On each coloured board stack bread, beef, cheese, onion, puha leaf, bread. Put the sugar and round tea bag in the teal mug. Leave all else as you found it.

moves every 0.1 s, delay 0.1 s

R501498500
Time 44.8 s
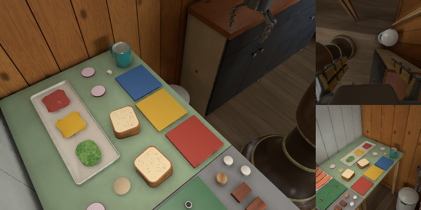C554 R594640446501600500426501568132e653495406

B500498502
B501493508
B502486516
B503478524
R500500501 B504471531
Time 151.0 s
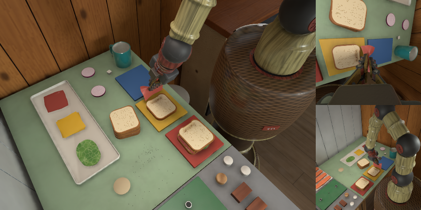C554 R498660392475591533445458572003e558503382

hold
hold
hold
hold
hold
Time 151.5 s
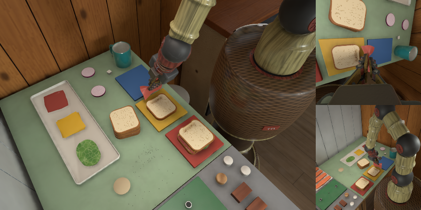C554 R497660393475591533445458572003e558503382

R501499501500500501500
hold
R501502501
R502506499
R506509494
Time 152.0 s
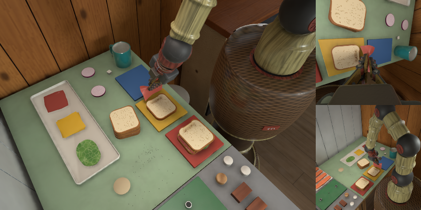C554 R497661393474591533445458572003e558504382

R510508489500501500500e496506490
R513506484e498505487
R515507482e499505486
R515510482
R514513484
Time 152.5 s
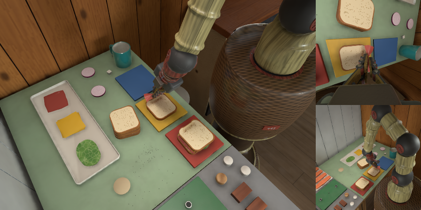C554 R503666385475590534446457573003e558507376

R511516487
R509518490
R506514494
R504508496500500500527
R504501497
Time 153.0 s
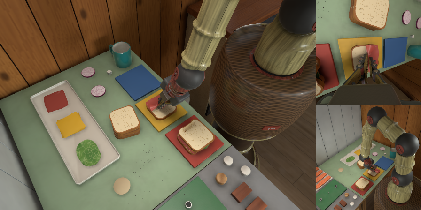C554 R507674380475590534446457573003e556513371

R505497496
R505496496
R504498496
R503499497
R503499498
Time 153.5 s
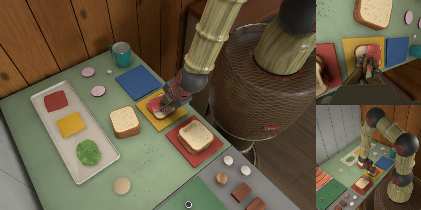C554 R509674377474590534446457572017e557513370

R503498499
hold
hold
hold
hold
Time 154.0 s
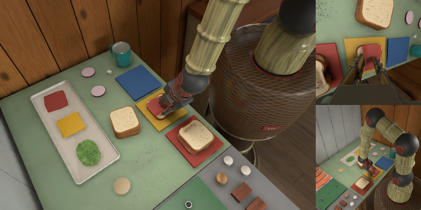C554 R509673377475590534446457573030e558512370

hold
R501500501
hold
hold
hold
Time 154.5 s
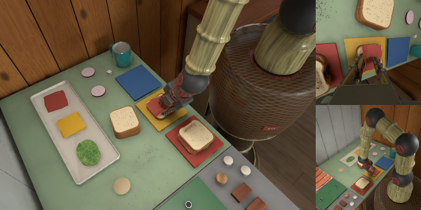C554 R509674377475590534446457573030e557513370

hold
hold
R503497498
R505494494
R509487489
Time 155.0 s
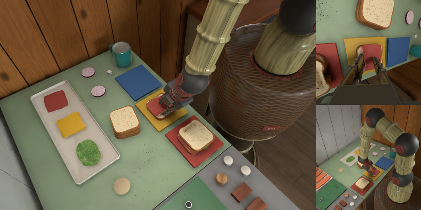C554 R510673376475590534446457573030e558512369

R511481487
R505475489499500499500
R495474493498500499506
R476482497497500498500
R461494499496500497500
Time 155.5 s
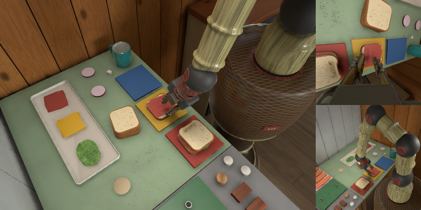C554 R511663370475591533446459573030e562504370

R449501499495500496500
R445502498495500496500
R443501498494500496500
R444500499494500497500
R444500499494499497500
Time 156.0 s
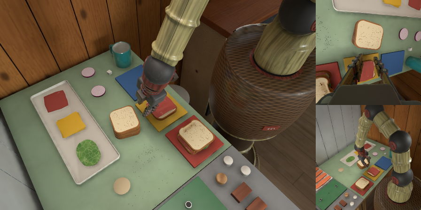C554 R484664369483595524443470577036e543508372

R445500499494499497500
R444501498494499497500
R444501499494500497500
R444501499494500497500
R444501499494500497500
